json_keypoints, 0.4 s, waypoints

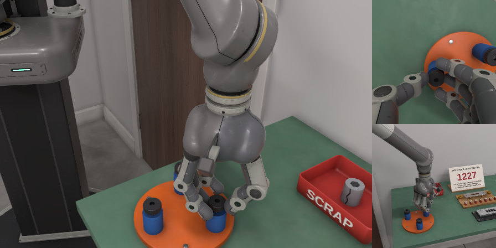R 451 435 875, 0 0 -100, -50 -87 0, 24, tips 0 -21 175, 30 11 175, 0 26 179, -30 13 176. Base. Camera 881 323 1315, -82 11 -56, 13 99 1
{"arm": {"points": [450.3, 435.6, 995.2, 461.5, 454.2, 875.2, 439.6, 416.0, 875.3], "thumb": [0.0, -20.9, 175.1], "index": [30.3, 10.9, 175.5], "middle": [0.0, 26.4, 179.2], "ring": [-30.3, 13.0, 176.0]}, "base": [0.0, 0.0, 0.000]}

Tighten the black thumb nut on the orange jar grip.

{"arm": {"points": [448.8, 433.1, 998.4, 456.1, 446.5, 878.5, 442.2, 420.7, 878.3], "thumb": [0.0, -18.9, 175.2], "index": [30.3, 11.7, 175.6], "middle": [0.0, 24.3, 179.2], "ring": [-30.3, 13.7, 176.0]}, "base": [0.1, 0.0, 0.000]}
